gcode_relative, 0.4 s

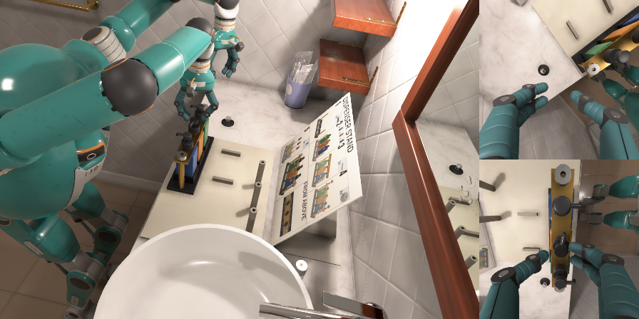R 390 123 194, 0 0 -100, -100 -8 0, 31, tips 0 -24 145, 12 23 146, -12 25 147. L 413 321 227, 1 -1 -100, -64 -77 0, 34, tips 0 26 145, 12 -25 147, -12 -25 146. Base. Camera 583 -647 773, -5 73 -68, 98 18 12

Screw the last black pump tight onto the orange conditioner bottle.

T1 G91 G1 X0.0 Y2.5 Z3.3 A0.2 B0.0 C45.7 S34.0
T1 M100 (thumb) 0.0 -1.5 0.0
T1 M100 (index) 0.0 1.0 0.0
T2 G91 G1 X0.0 Y0.0 Z0.0 A0.0 B0.0 C0.0 S33.8
